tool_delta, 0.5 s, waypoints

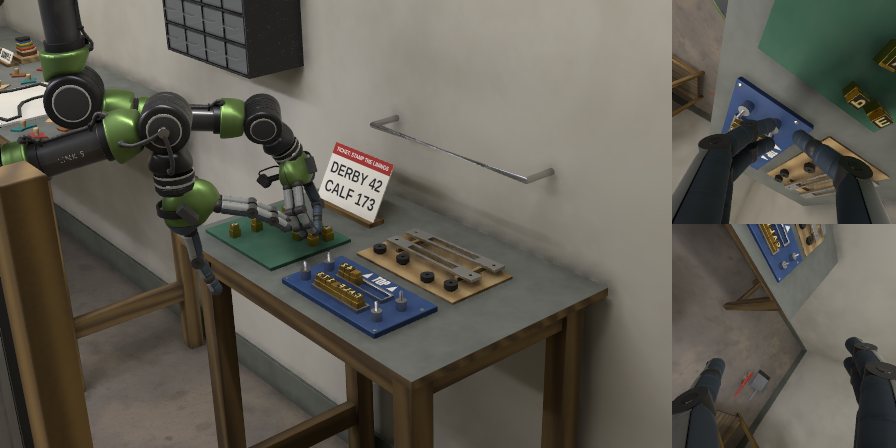R -162 659 1375, 67 74 6, 74 -67 7, 126, tips 0 -75 146, 12 74 147, -12 74 147. L -82 816 1809, 23 90 -37, 44 24 87, 18, tips 0 18 146, 12 -17 147, -12 -17 146. Base. Camera 888, -2 41 91, 100 4 0

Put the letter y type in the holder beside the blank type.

R500500500i500500500m500500500 L649579425498489494499t500500500i500500500m500500500 B500500500
